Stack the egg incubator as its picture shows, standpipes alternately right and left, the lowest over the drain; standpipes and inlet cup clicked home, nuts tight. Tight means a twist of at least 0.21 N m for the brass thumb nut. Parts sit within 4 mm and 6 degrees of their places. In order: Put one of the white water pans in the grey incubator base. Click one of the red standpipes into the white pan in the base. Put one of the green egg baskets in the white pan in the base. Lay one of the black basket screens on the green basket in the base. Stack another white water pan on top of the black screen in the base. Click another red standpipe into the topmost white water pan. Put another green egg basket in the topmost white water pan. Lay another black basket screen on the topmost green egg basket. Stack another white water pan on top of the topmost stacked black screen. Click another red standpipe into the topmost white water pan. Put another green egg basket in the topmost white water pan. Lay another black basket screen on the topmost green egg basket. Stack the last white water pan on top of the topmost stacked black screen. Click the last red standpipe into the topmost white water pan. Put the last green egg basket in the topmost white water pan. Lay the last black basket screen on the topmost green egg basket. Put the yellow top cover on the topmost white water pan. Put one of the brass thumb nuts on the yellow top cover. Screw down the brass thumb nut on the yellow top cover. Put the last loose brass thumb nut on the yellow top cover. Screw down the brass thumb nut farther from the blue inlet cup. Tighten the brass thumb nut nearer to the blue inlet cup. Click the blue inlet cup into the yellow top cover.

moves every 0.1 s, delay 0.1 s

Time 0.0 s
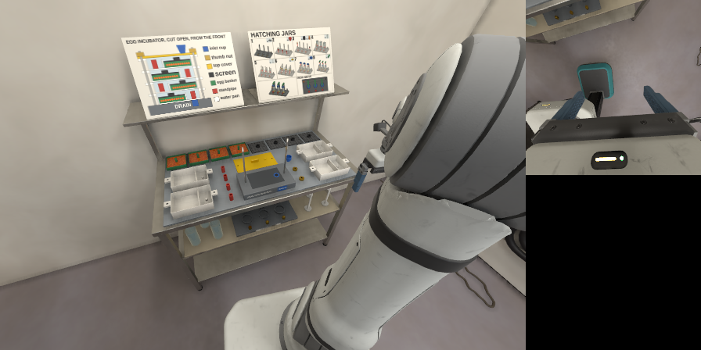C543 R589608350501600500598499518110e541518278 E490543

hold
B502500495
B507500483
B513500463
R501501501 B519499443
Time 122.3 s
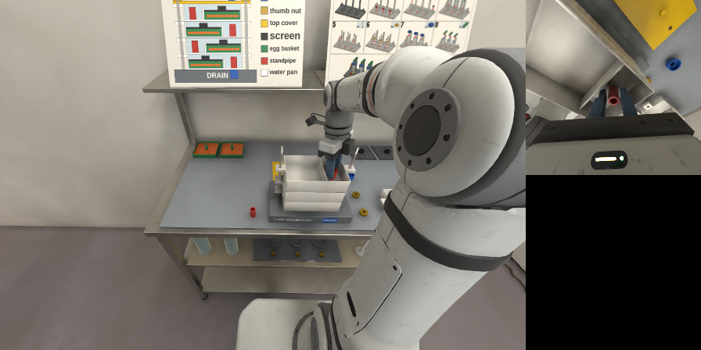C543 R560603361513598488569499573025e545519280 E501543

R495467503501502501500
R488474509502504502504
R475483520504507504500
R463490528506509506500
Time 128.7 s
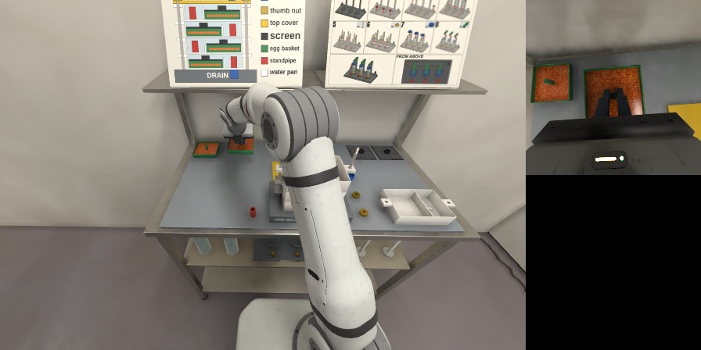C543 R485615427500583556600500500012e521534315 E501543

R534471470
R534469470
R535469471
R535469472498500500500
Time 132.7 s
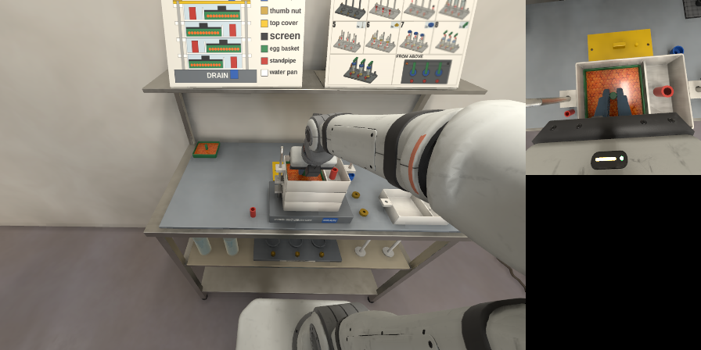C543 R538601363501587549600499500012e546519247 E501543

hold
hold
hold
hold
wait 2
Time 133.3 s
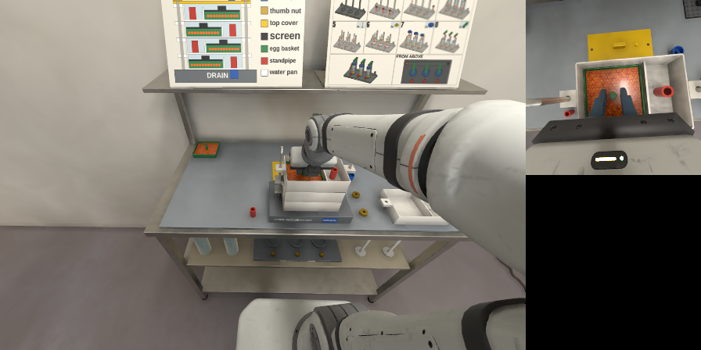C543 R538601362501587549600499500024e546519247 E501543

R500486493
R501474488500500500504
R506468490
R514472500499500500500
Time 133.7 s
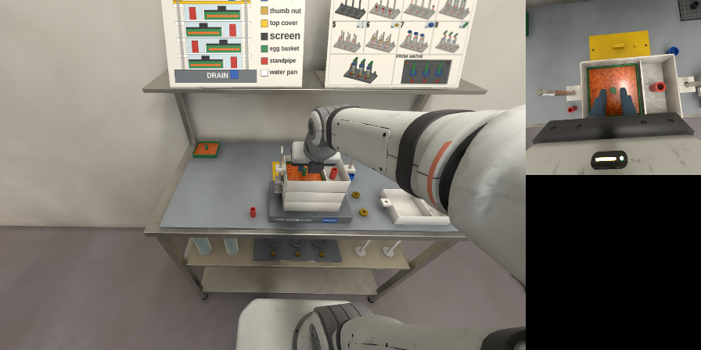C543 R538593359501587549600499499025e546520241 E501543

R526476515
R537480525499500500503
R545488532
R547497534
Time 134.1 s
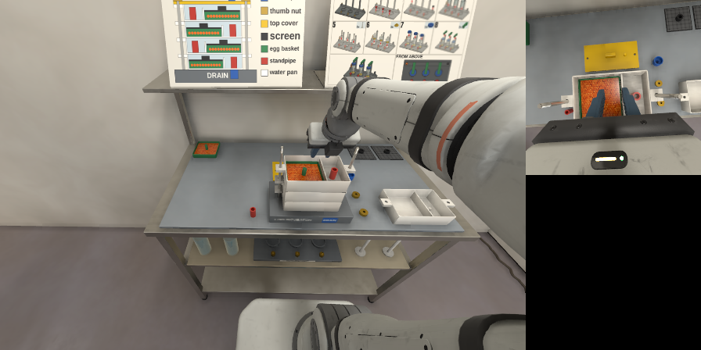C543 R552585367501588548600499500031e543518249 E501543

R547507534501501500500
R546514534502501500505
R545519534
R543521534502500499503
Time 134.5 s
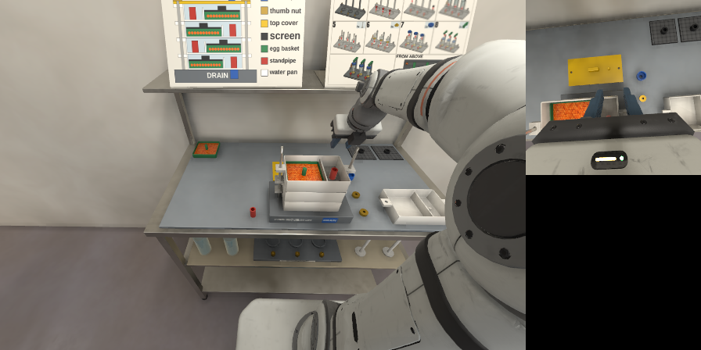C543 R570589381500587549600500499036e545517266 E501543

R542524534502500499500
R541525534503500500500
R541525534
R540524535502501500500
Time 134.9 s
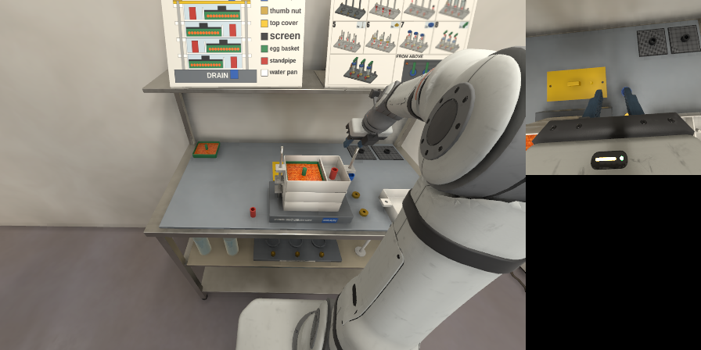C543 R587599395500586551600500500039e553520284 E501543

R539524537502501499500
R539523538502501499505
R538523538
R537523539501500500500
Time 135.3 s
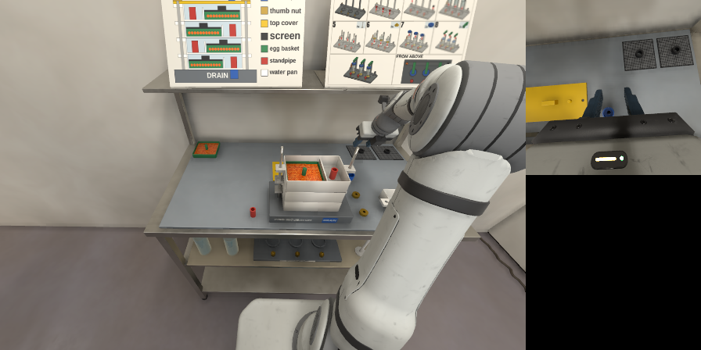C543 R603608410501585552600500499039e563527302 E501543

R535525540
R534526540
R532529540500500500500
R527531538499500500500
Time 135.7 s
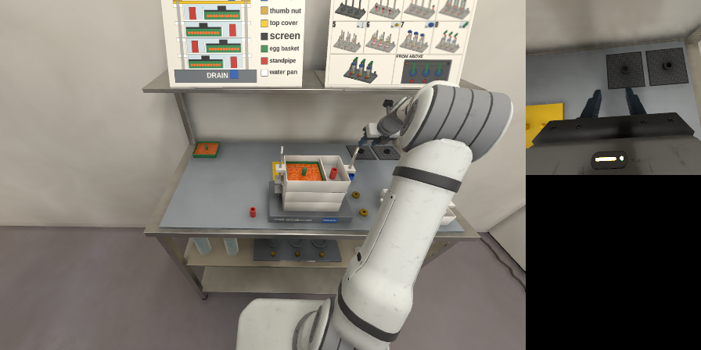C543 R617618426500585552600500500044e574540319 E501543

R519533533498500499500
R510531525498501499503
R503521515
R501510508
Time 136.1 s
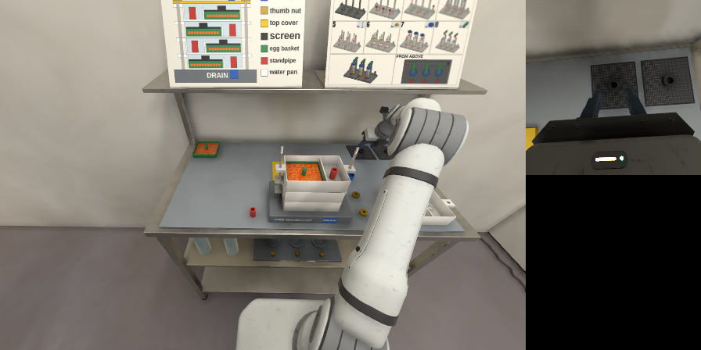C543 R623630436501587550600500499045e580552330 E501543

R500501502501500500497
R499500501
R499500500
hold
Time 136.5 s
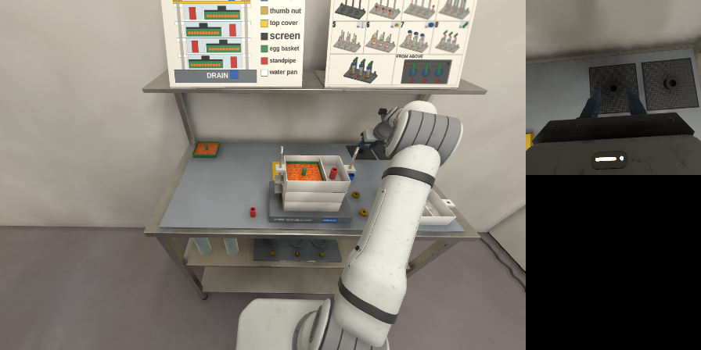C543 R623631437501586550600500499042e580552330 E501543

hold
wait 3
R501506505
R501512509
R501517511499499500500
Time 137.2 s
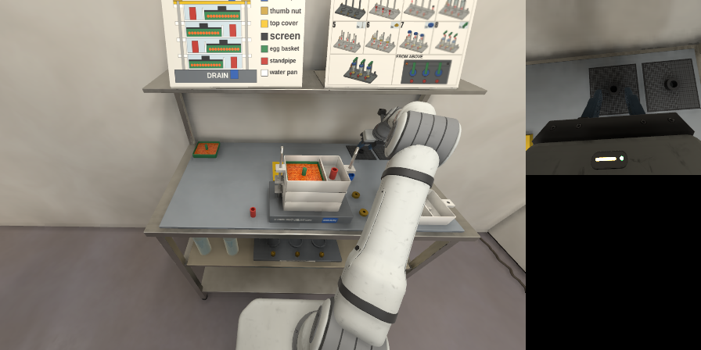C543 R623633439501586550600500499042e581554332 E501543

R500514509
R500510506
R500506503
hold
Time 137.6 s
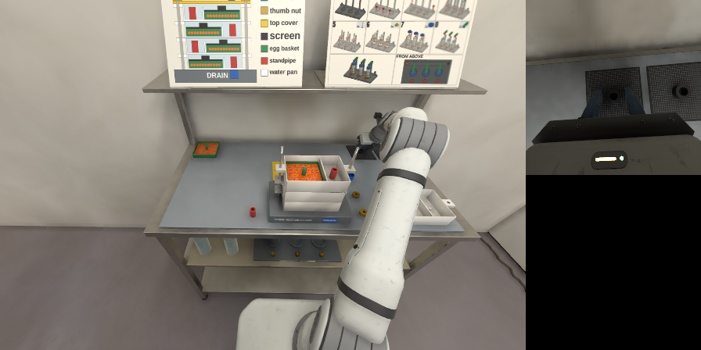C543 R623638442500587550600500500042e582558335 E501543

hold
R500499500501500500460
hold
hold
hold
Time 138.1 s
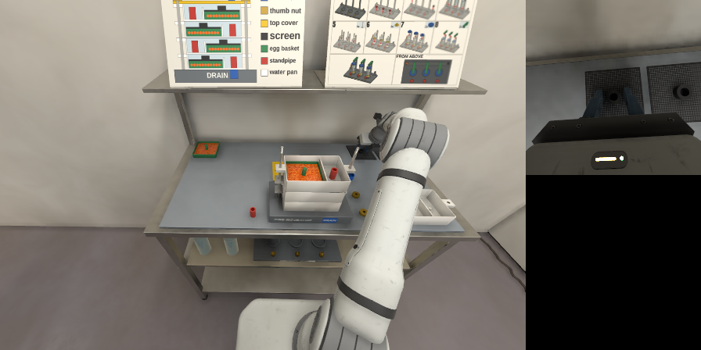C543 R623638442500586550600500500029e582558335 E501543

hold
hold
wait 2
R498485498501500500500
R494471495502500500500
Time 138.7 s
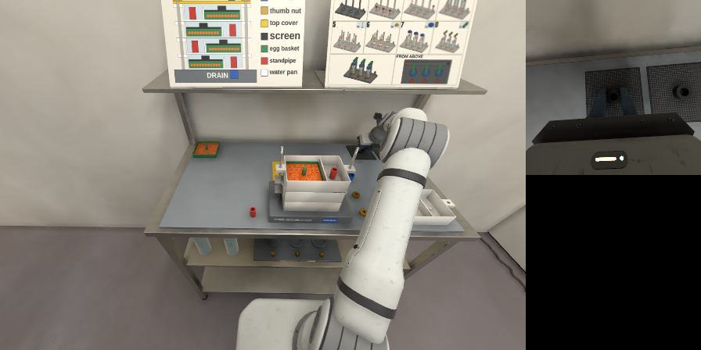C543 R623636441500586551600500500025e581557334 E501543

R487463487504500500500
R482469483504500500500
R487481487
hold
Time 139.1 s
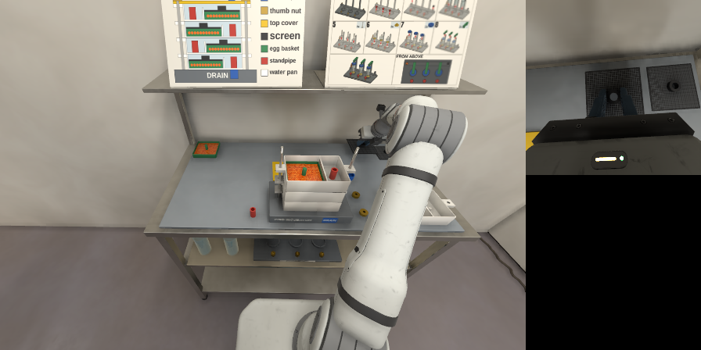C543 R618624437501584555600500500025e577547327 E501543

hold
hold
hold
hold
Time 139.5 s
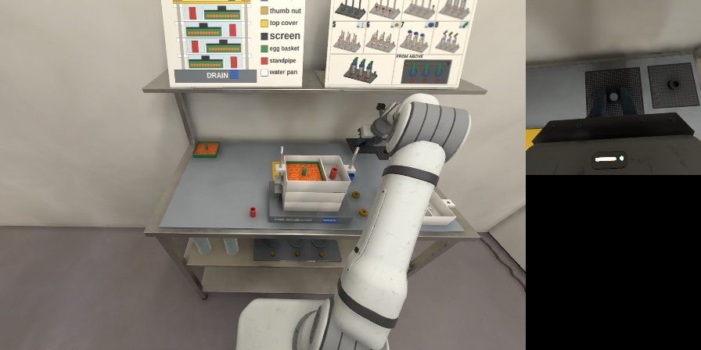C543 R618624436500584555600500500025e577547326 E501543

R488488489501500500500
R476476477502500500500
R466467467
R464469467499500500500
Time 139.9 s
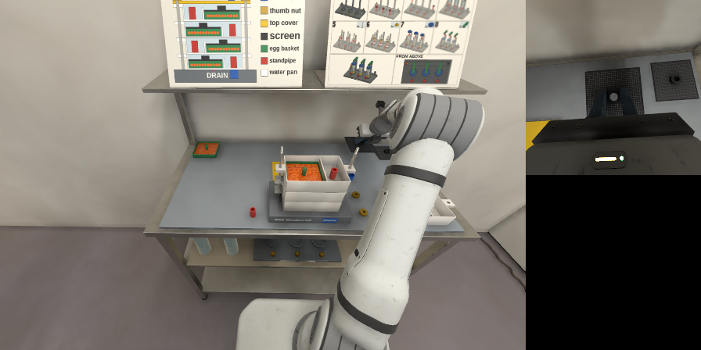C543 R610616429501582557600500500025e571537318 E501543

R462471468497500500500
R461470467496500500500
R459471467495500500500
R458472469495500501500
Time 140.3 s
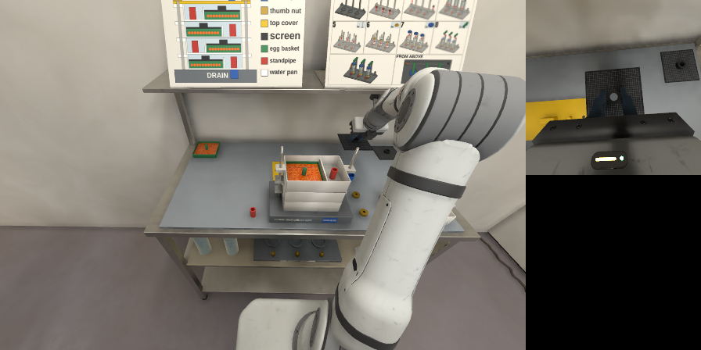C543 R596606417501584554600499499025e563529307 E501543

R457474469494499501500
R457474469494499500500
R458475468494500500500
R458476467494500500500
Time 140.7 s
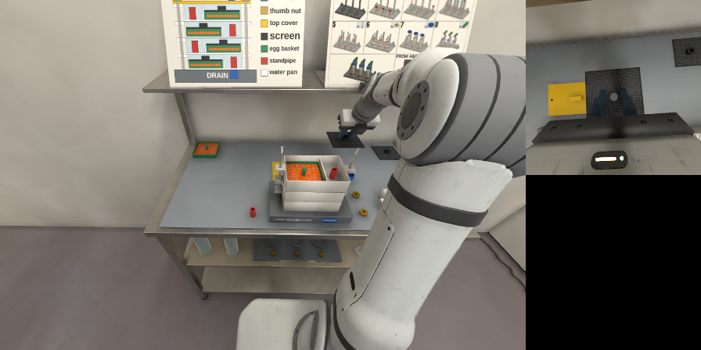C543 R577594403501588547600499499025e551521289 E501543

R459478464495500501500
R459479462496500501500
R459483460
R460487459498499500500
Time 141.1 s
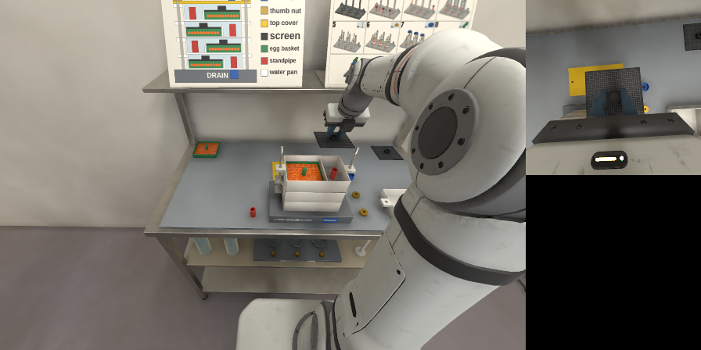C543 R560586388501590543600499499025e545518272 E501543

R460492459500499500500
R461497458501500500500
R462504458504500500500
R466511462505500500500
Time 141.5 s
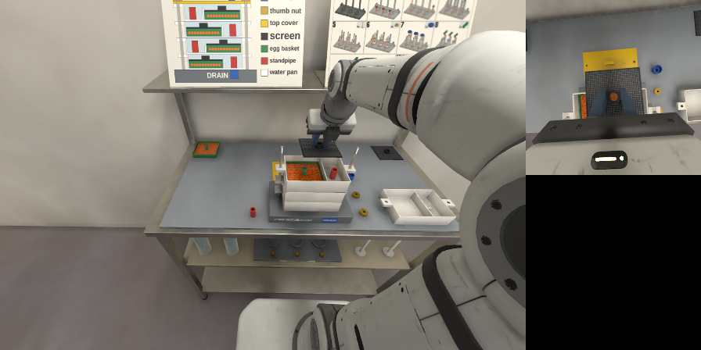C543 R545585371501589545600499499025e544518253 E501543

R476516473505500501500
R487519486504500501500
R495514495
R498507498501499500500
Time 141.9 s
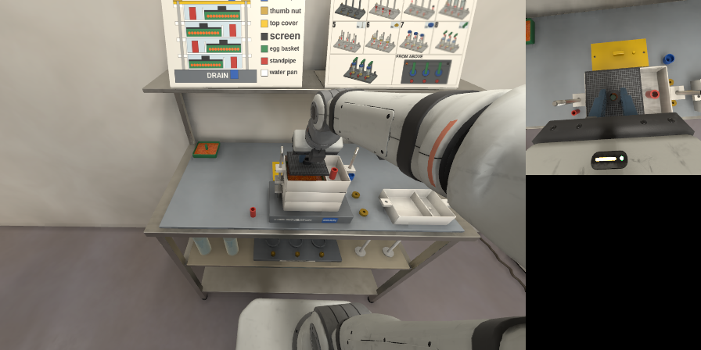C543 R538591363501586550600500499025e546519244 E501543

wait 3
R500500500
hold
hold
R500502500
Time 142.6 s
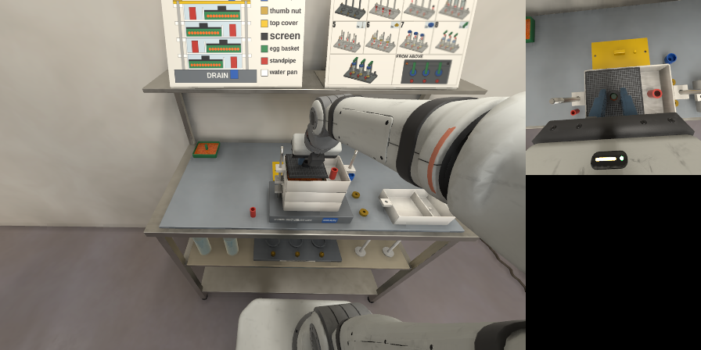C543 R538592363500586551600499500025e546519244 E501543

R500505501
R500508501
R500510500
R500512499
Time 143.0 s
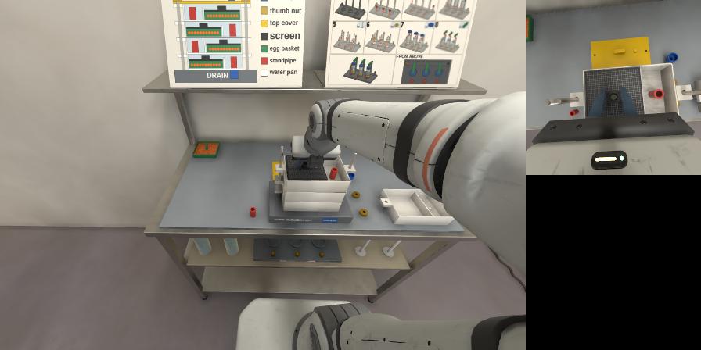C543 R538595363500586551600500500025e546519245 E501543

R500512500
R500509500
hold
R500501500
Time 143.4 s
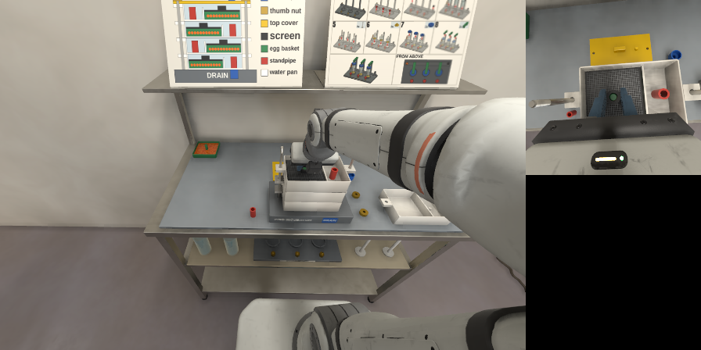C543 R538598363500586551600500500025e546519246 E501543

hold
hold
hold
R500500499500500500514
R500500500500500500510
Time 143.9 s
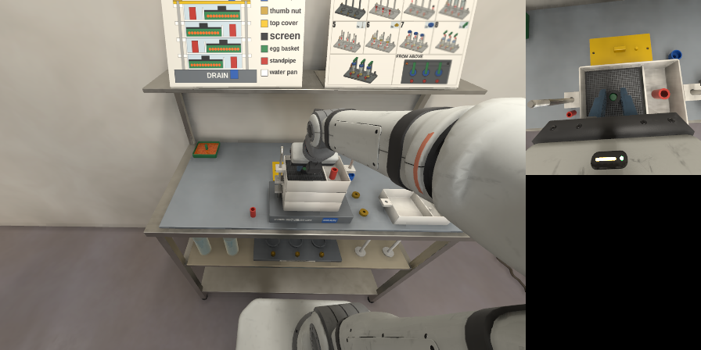C543 R538598363500586551600500500025e546519246 E501543

hold
R500500500
hold
hold
R500485496500503500500
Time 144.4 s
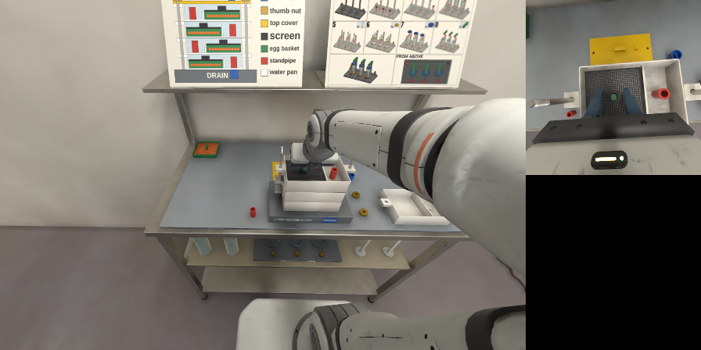C543 R538599363500586551600500500035e546519246 E501543

R502470492499507501500
R510463487498516501503
R520468485496525501497
R530476484495530501500
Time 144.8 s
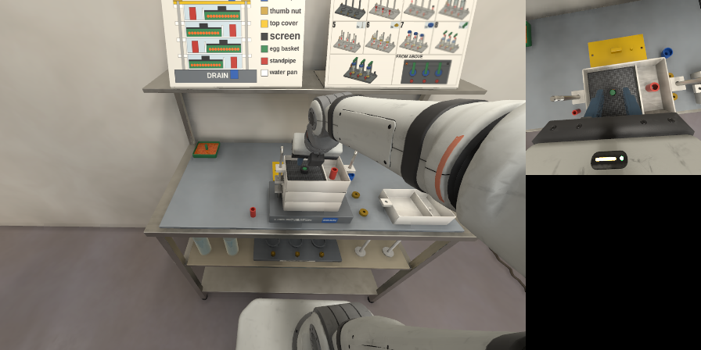C543 R540588359507587548599500485035e547520240 E501543

R537483482494532501496
R541490482494533502500
R543495484495533502500
R545500487495532503500
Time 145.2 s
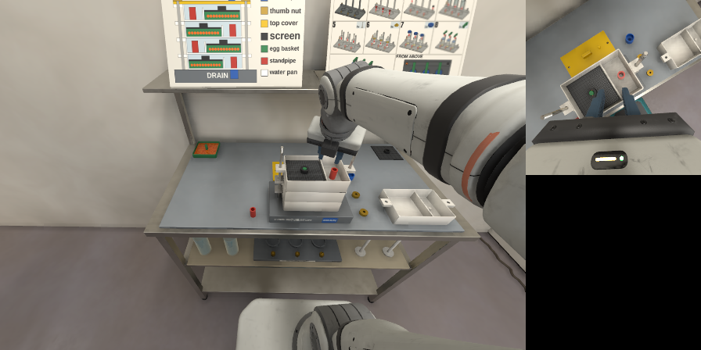C543 R555581352523591535583501444031e545520240 E501543

R545504489496532503497
R546508491496533504500
R545511492497533504500
R545513494497532504500
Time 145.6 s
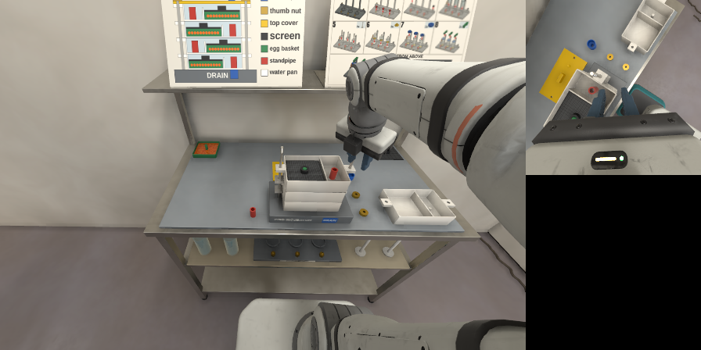C543 R573583348530594518550501413028e541518248 E501543

R545514496498532504500
R545514498498532505500
R545515500499533505496
R544515502500533505500
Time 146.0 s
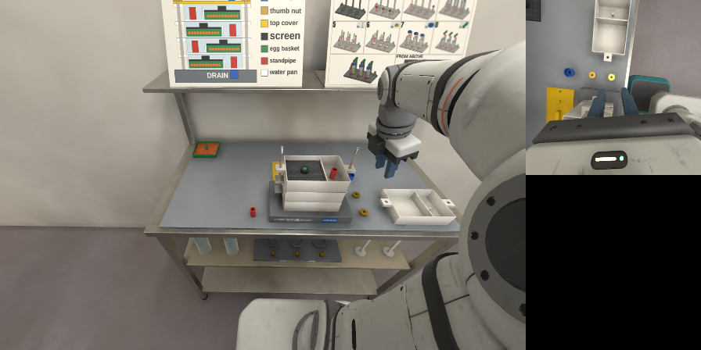C543 R591588346527596502507500400028e543517262 E501543

R544515503501532505500
R544515505501532505500
R543516506501532505500
R542517507502532504500
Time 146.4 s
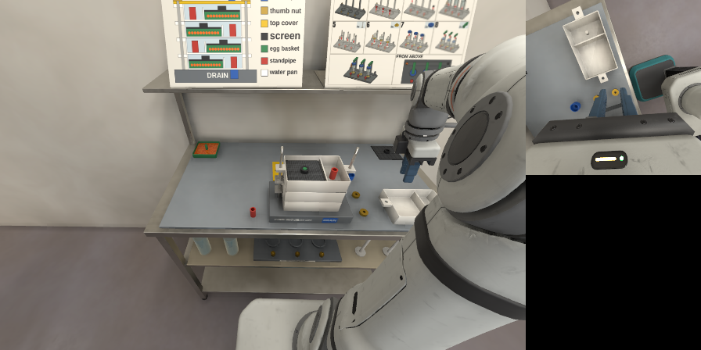C543 R609594348518598492462500408024e552519277 E501543

R542519507503532504500
R541520508504531503500
R540522509504531503500
R538524508504532503500
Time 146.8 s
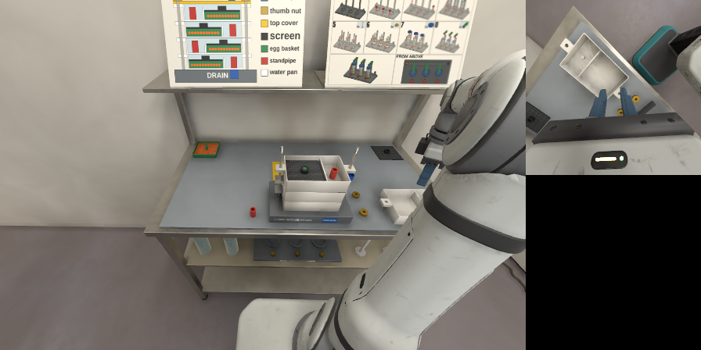C543 R625602351508599491426500433024e565523288 E501543

R537527507504532503500
R535530507505531502500
R530532507505531501500
R521534505505528500500
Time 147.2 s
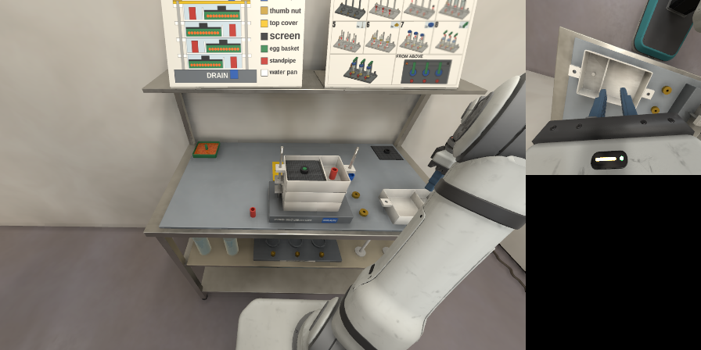C543 R640613354501600495404499472024e578529296 E501543

R513533503504523500500
R506522501503514499500
R502511501
R500502500501501499500
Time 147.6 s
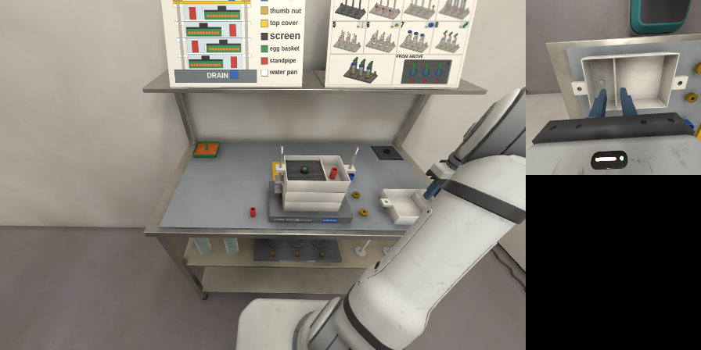C543 R645625355500600500400500500024e581531298 E501543

R500500500
hold
R500500500500500500500
R500500500
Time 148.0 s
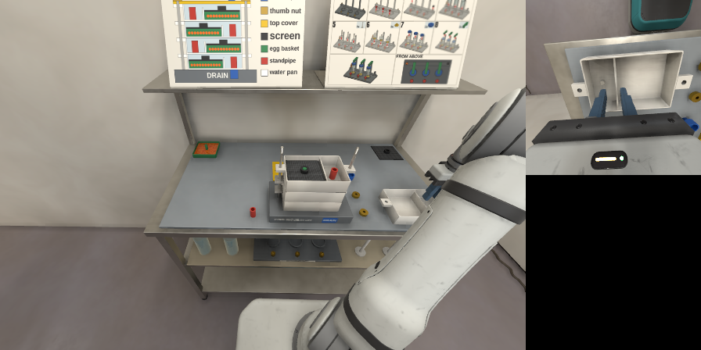C543 R645625355500600500400500500024e582531298 E501543

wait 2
R497512498
R495525496
R495532496
R497529498500501500500
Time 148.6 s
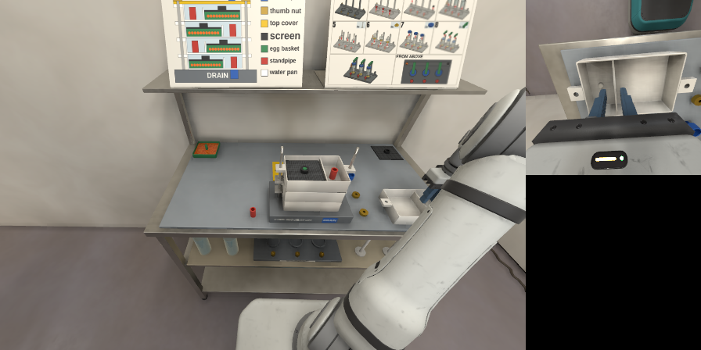C543 R644630355500600500400500500024e582532298 E501543

R499521499
R500512500
hold
hold
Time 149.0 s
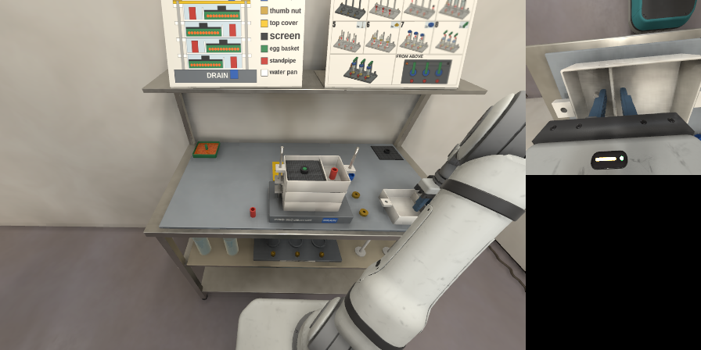C543 R644639354500600500400500501024e584534300 E501543

R500500499500500500476
hold
R500500500
hold
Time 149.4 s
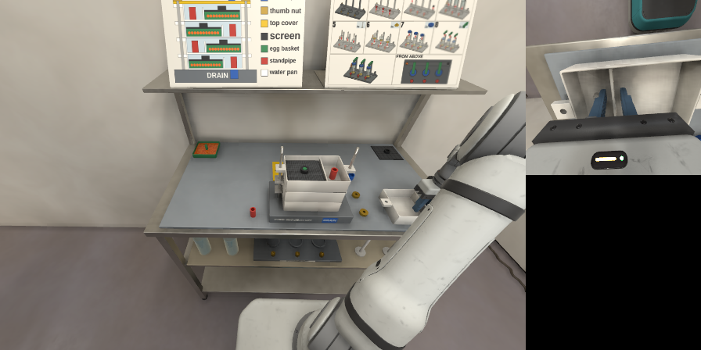C543 R644639354500600500400500501018e584534300 E501543

hold
hold
hold
hold
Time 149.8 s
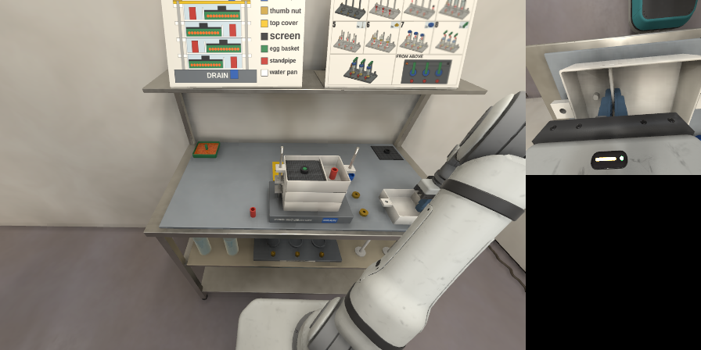C543 R644639354500600500400500501004e584534300 E501543

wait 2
R499486500500496501500
R497472500500491501500
R493463500500486500500
R490467500500484500500
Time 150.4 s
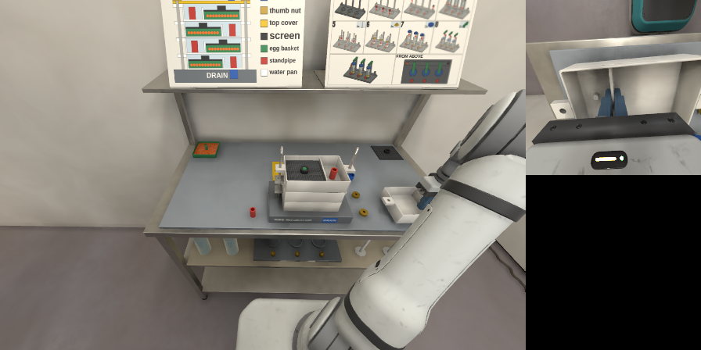C543 R643632354500600500400500493004e581531298 E501543

R493479500500489500500
hold
R500499500
hold
